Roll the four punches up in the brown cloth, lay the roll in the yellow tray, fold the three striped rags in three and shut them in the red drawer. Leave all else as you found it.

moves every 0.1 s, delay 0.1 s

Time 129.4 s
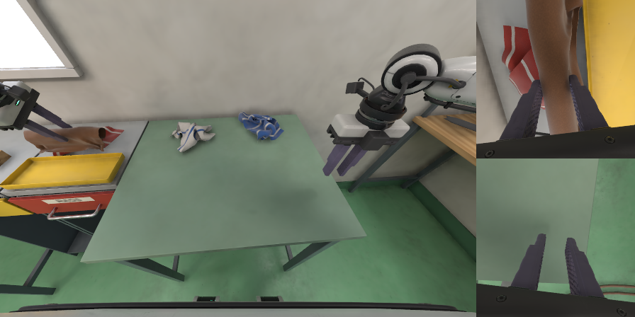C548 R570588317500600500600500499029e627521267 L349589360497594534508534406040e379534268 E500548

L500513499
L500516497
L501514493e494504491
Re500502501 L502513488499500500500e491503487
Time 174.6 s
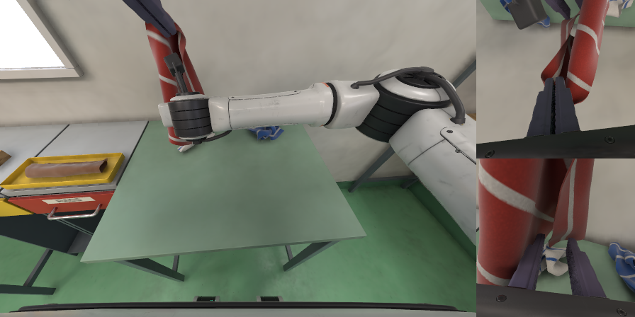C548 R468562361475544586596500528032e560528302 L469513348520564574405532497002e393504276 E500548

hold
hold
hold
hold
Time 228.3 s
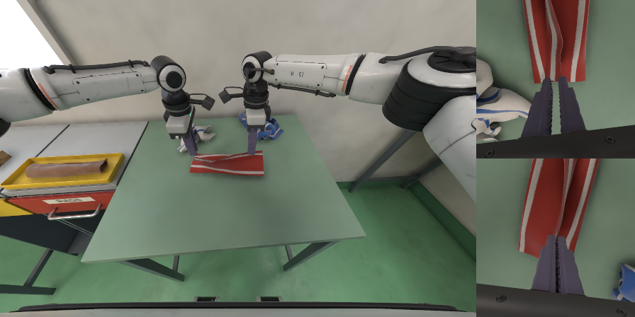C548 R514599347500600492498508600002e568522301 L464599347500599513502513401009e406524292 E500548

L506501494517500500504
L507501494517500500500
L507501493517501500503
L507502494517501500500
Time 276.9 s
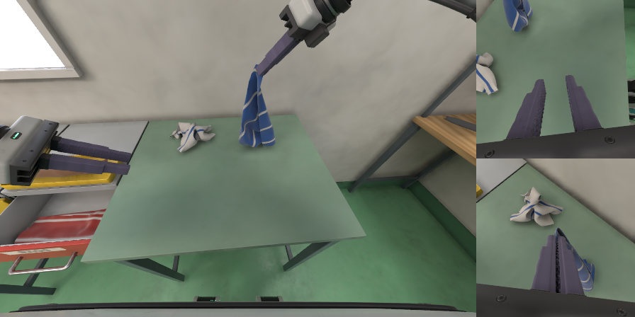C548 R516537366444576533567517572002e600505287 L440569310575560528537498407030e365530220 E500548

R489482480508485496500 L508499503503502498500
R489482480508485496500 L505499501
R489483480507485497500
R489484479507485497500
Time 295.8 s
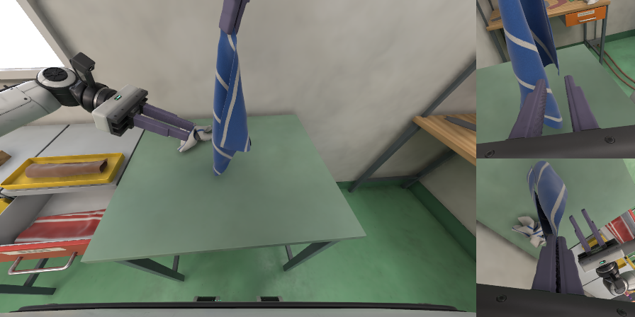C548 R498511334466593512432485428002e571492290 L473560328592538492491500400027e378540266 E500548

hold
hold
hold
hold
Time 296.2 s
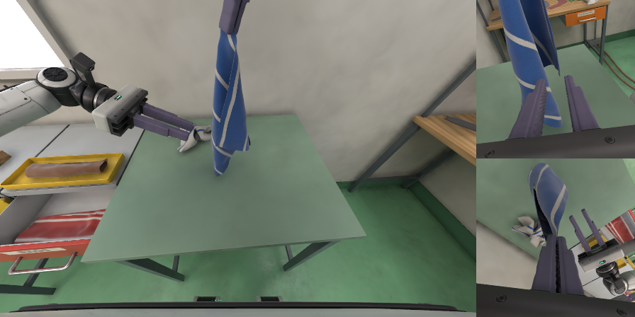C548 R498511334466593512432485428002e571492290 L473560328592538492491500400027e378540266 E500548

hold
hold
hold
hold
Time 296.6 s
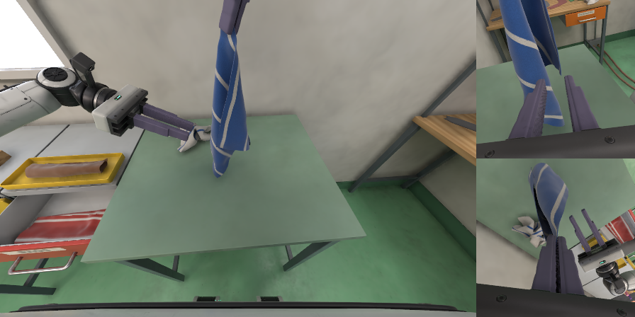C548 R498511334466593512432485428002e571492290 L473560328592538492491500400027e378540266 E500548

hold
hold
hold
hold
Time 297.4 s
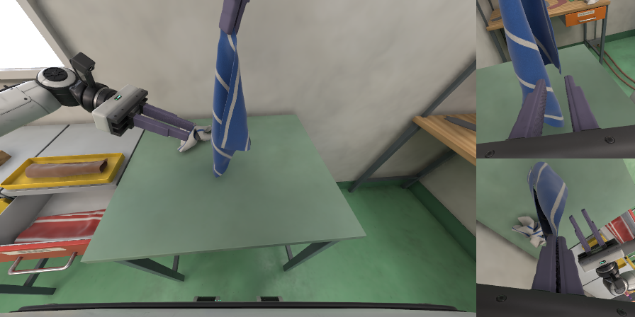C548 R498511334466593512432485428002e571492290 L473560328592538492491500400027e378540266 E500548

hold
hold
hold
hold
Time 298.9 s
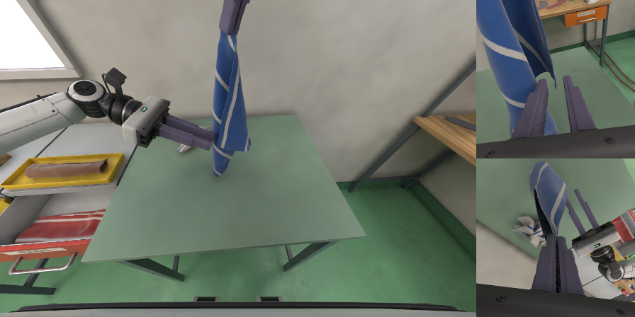C548 R498511334466593512432485429002e571492290 L488565324592538491491500400023e381541270 E500548

L512505499
L509504499
L506503499
L504502499
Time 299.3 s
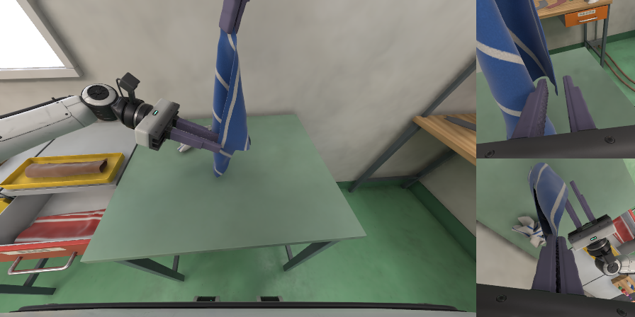C548 R498511334466593512432485428002e570492290 L493567324592538492491500400023e382542272 E500548

hold
hold
hold
hold
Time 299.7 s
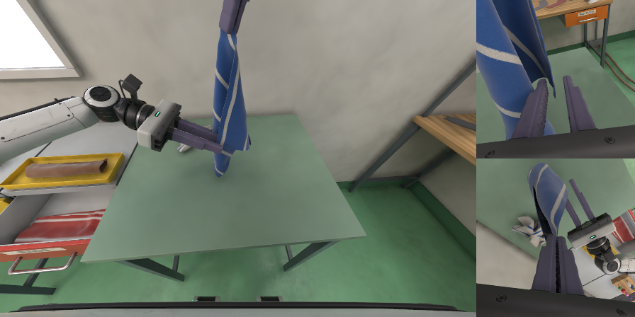C548 R498511334466593512432485428002e571492290 L493567323592538492491500400023e382542272 E500548

hold
hold
hold
hold
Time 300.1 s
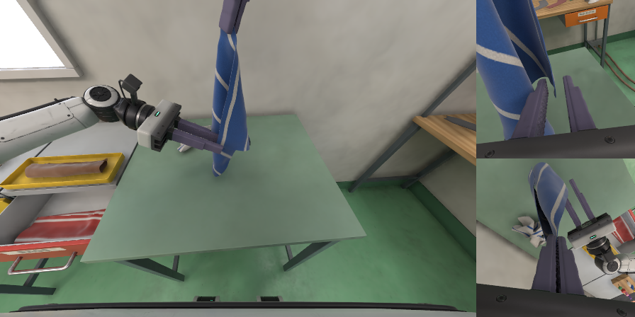C548 R498511334466593512432485428002e571492290 L493567323592538492491500400023e382542272 E500548

hold
hold
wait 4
L500500500500500500489
L500500501
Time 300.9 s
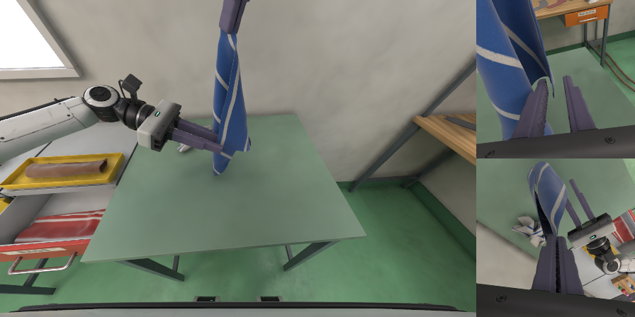C548 R498511334466593512432485428002e571492290 L493567323592538492491500400023e382542272 E500548

hold
hold
L501500500500500500494
hold
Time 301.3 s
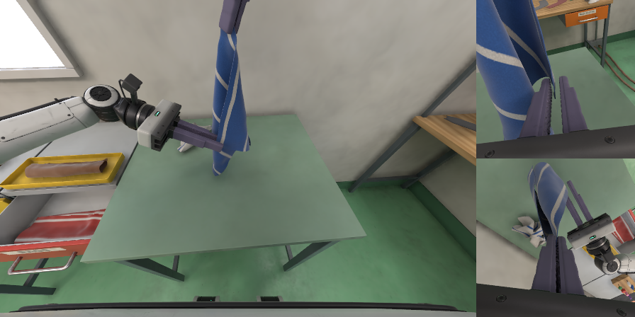C548 R498511334466593512432485428002e571492290 L493567324592538492491500400003e382542272 E500548

hold
L500500501500500500495
hold
hold
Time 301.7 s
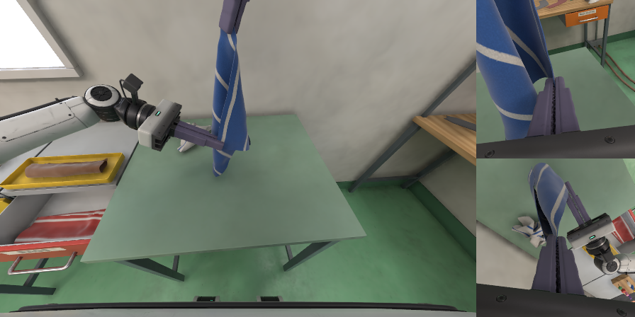C548 R498511334466593512432485428002e571492290 L493567324592538492491500400002e382542272 E500548

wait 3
R499500497498504501500 L492498497501499502500
R498500494495508502500 L484496494501498505500
R498499492494509502500 L480495492502498507500
R498500492494510502500 L480495491502498508500
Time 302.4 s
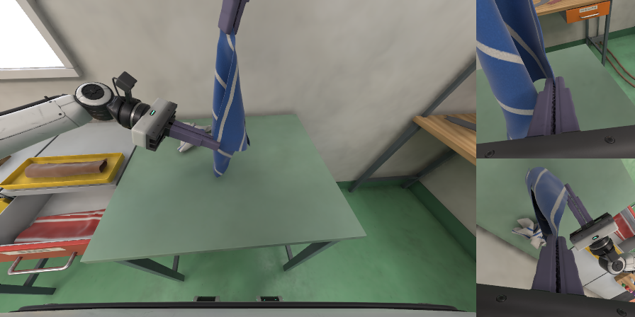C548 R498511333465593511427480435002e571492290 L489566322590542494493501400002e379539268 E500548

R498500492493511503500 L480493491501498508500
R498500491493511503500 L479492491501498508500
R498501491493512503500 L478492492502498508500e491486485
R497501491492512503500 L478491491502498508500
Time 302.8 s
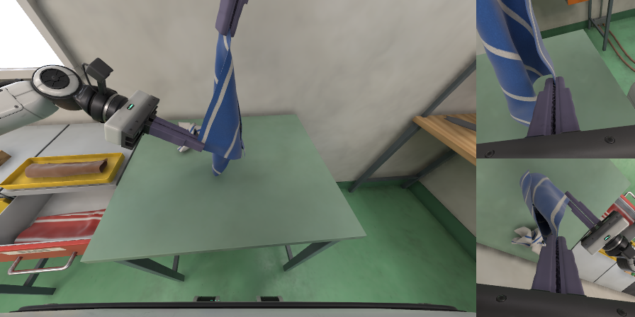C548 R497511329463593508418471451002e573492290 L479563318585553499497503400002e374534260 E500548

R497501491492512503500 L478490491502498509500
R497501490492513503500 L478490491502498509500
R498501490492514504500 L478489491502498509500
R498501490492514504500 L479488491502498510500
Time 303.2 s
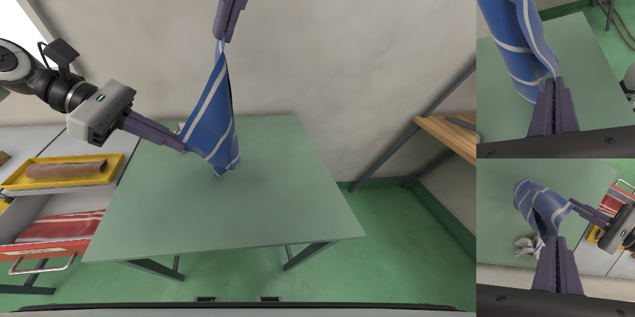C548 R495512325460592504412463472002e576493290 L470559314577564503500506400002e371530254 E500548

R497502489491513504500 L479487491502498510500
R497502490491513503500 L479487491502498510500
R497503490491514503500 L480486491502497510500
R497503489491515504500 L480486491501497510500
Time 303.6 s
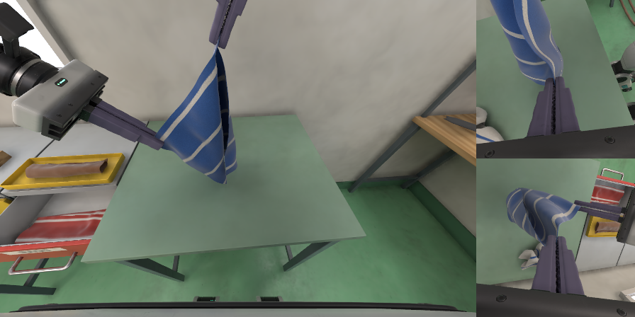C548 R494513320456590501410456496002e580494290 L460553310566575509502509400002e370527249 E500548

R497503489492515504500e513500496 L481486491501497510500
R497504489491514504500 L482485491502498510500
R497504489491514504500 L482485491502498511500
R497504490491514504500 L483486492502497511500
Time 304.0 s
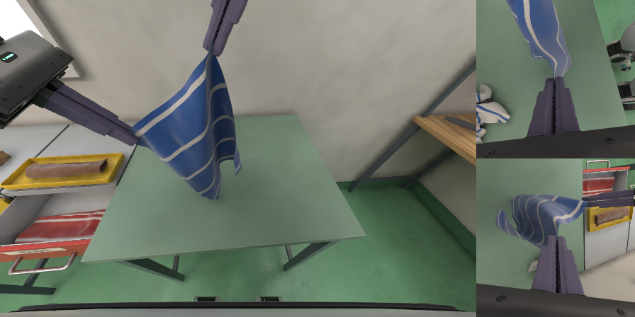C548 R493514315451587500415452522002e585495289 L452547306553583513505513401002e369524248 E500548

R497505490491514503500 L484486492502497510500e501488498
R497506489491515503500 L484485492502497510500e502488500
R497506489491515504500 L485485492502498510500
R498506490491514504500 L487485492502498510500
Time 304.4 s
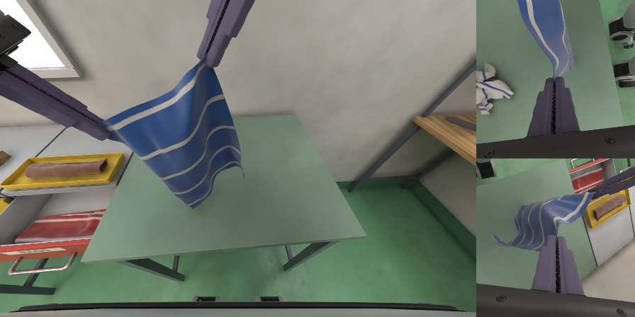C548 R491517310446584500426452547002e590496287 L444540302539590519507517402002e370519249 E500548

R498507490491514504500 L488485492502497510500
R497507489492514503500 L488486493502497510500
R497507489492514503500 L489486493502497510500
R497508490492513503500 L490486493502497510500
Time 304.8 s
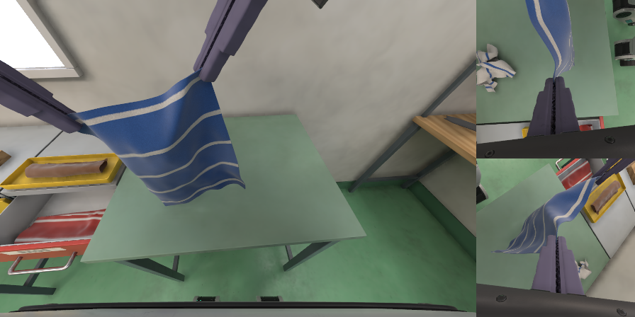C548 R490520306442581502441456568002e595497285 L439533299524594523508522403002e372514251 E500548

R497508491492513504500 L492487494502498510500
R497508490492513504500e511498493 L493488494502498509500
R498508490492513503500 L494488494502497509500e506483501
R498509491492512503500 L494489494502498508500e506482498
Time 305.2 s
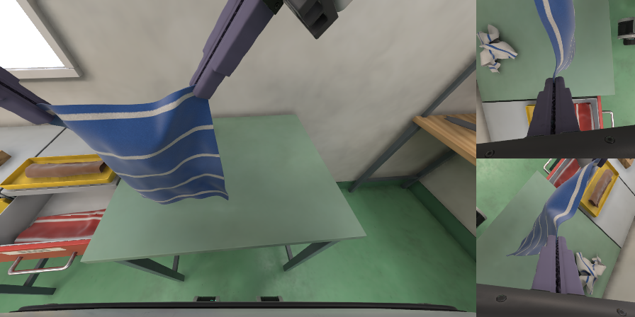C548 R489524301438579504459463583002e600497282 L435528296510596527508526404002e375508253 E500548

R498509492493512503500 L495497493501499505500e501491494
R498509492493512503500 L496506492e496501491
R497508491493511503500 L496509491e494506491
R498509492494510502500 L496509491e494507492
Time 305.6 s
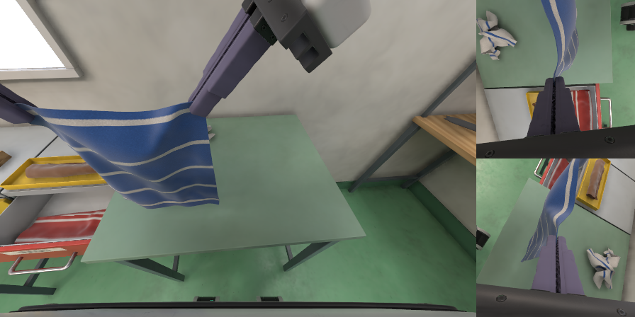C548 R488528298436576507477471593002e603496280 L433528293503596528508528404002e374507249 E500548

R498509493494510502500 L496509493
R498508493494509502500 L497508494
R499505496497505501500 L498505496
R500501499
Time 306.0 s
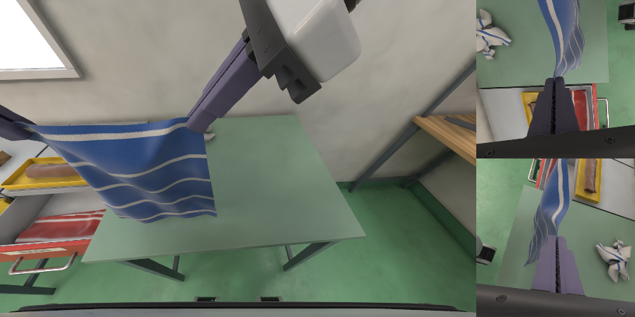C548 R487531294435575510491479597002e604495278 L432531290503596528508528404002e372509247 E500548

hold
hold
hold
hold
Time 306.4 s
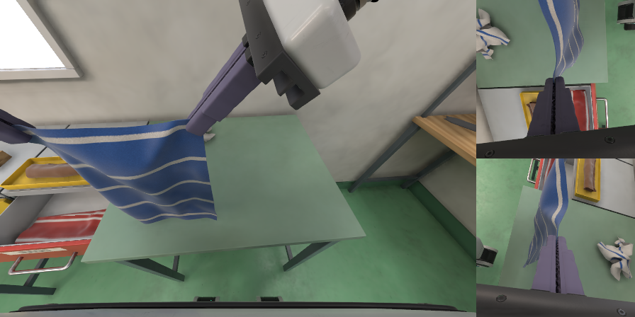C548 R487531294435575510491479597002e604495278 L431532290503596528508528404002e372509247 E500548

hold
hold
hold
hold
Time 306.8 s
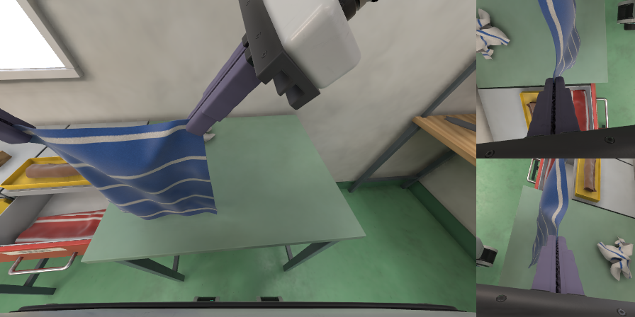C548 R487531294435575510491479597002e604495278 L431532290503596528508528404002e372509247 E500548

hold
hold
hold
hold
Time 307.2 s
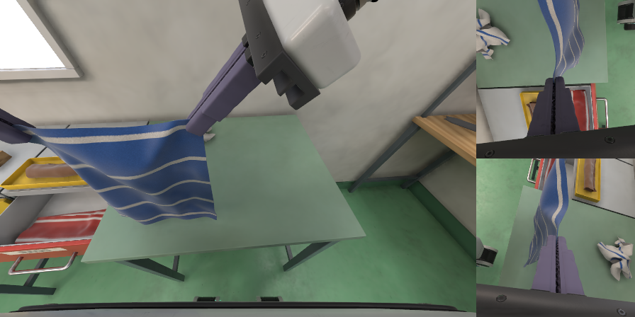C548 R487531294435575510491479597002e604495278 L431532290503596528508528404002e372509247 E500548

hold
hold
hold
hold
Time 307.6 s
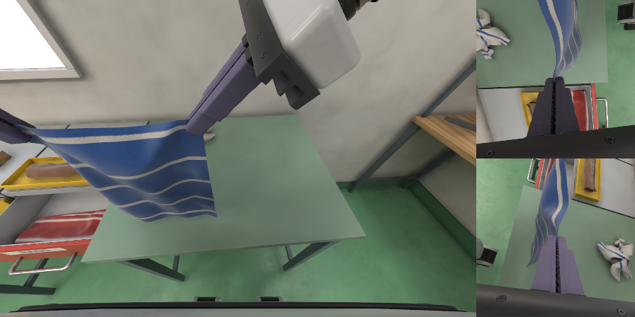C548 R487531294435575510491479597002e604495278 L431532290503596528508528404002e372509247 E500548

hold
R502510501 L499509500497500500500
R503519502 L497519501494500499500
R502521504499501501500 L497522504494500499500
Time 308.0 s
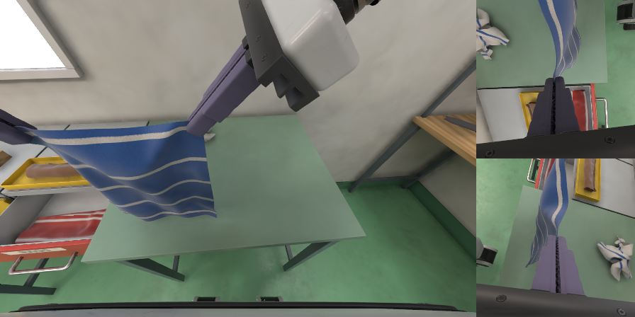C548 R488534295435575510491479597002e605497279 L431534290503597525508525403002e372511247 E500548

R500519507498501500500 L498520507496500500500
R499519512497500500500 L499518512497500500500
R499518518497500500500 L498517517497500500500
R499516521497500500500 L498517520497500500500
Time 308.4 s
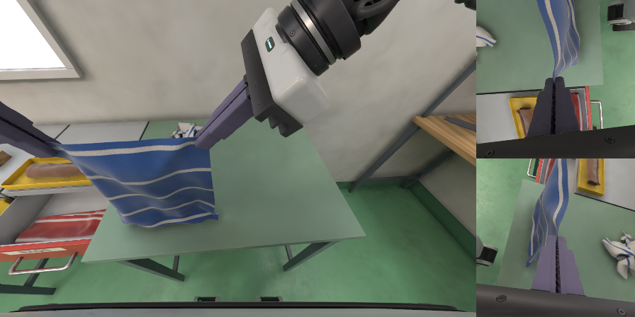C548 R488543299435575508491482598002e605502282 L430543294504598518508518402002e371514249 E500548

R498516520498500499500 L499516521498500500500
R498517520498500499500 L498516521499500500500
R498517521498501500500 L498517520499499500500
R499517521498501500500 L498517520498500500500e503501507
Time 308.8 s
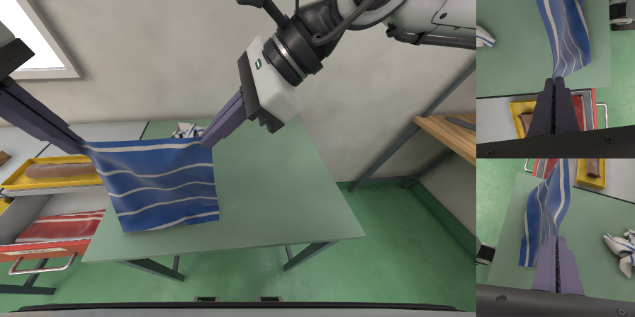C548 R487550308435576505491486599002e603508286 L429551303504599514508514401002e373516253 E500548

R499517521498500500500e494509507 L498517521498500499500e504500507
R498518520498500500500 L498518521498500499500
R498518520498500500500 L498519520
R498519520 L499518520499500500500
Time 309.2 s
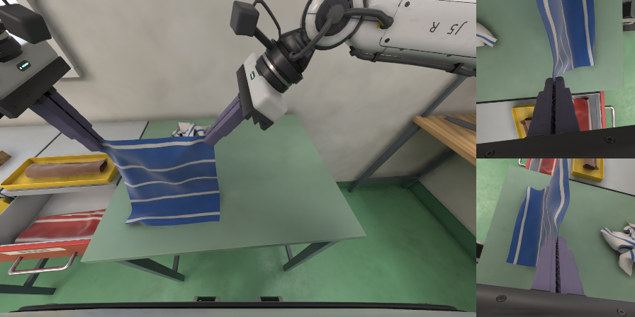C548 R486558317435576502491489599002e600512290 L429558312505599510508510401002e374517257 E500548

R499519520499501500500 L499518520
R499519520 L498519520
R498519520500500500500 L498519519
R498519520 L498519519500500500500
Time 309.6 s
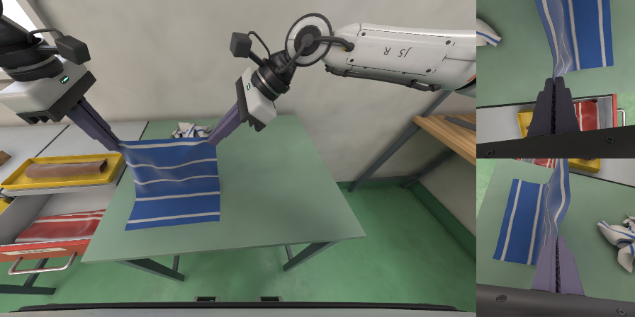C548 R485567326435576501491491599002e596518293 L428567321505599509508509401002e376519261 E500548

R499519519 L498519520
R499518519 L499518519
R498518519 L499518518
R498518518 L498518518
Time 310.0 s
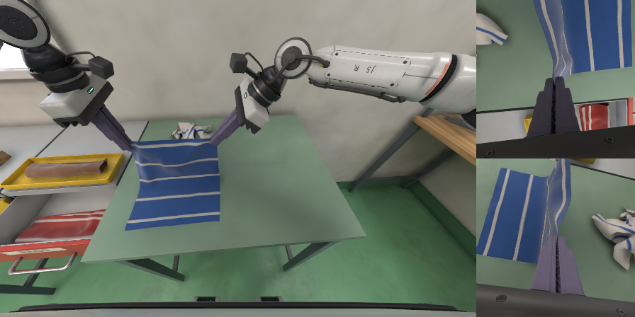C548 R485575335435576501491491599002e592524296 L427575330505600509508508401002e378521266 E500548

R499517517 L498518517
R499517516 L499517516e506502509
R499517516 L499516516e507501510
R499516516 L499515516
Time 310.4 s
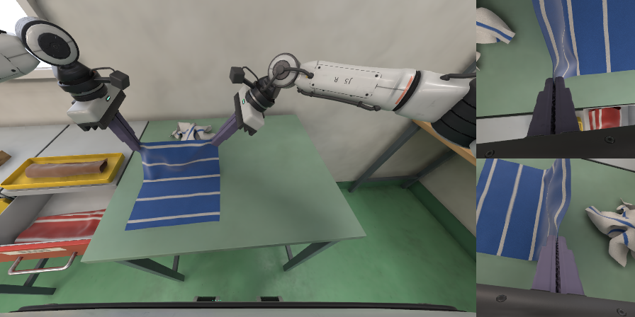C548 R484583342435576501491491599002e588529298 L427583337505600509508508401002e381522270 E500548

R499514514 L499514514
R499508508 L499509508
hold
hold
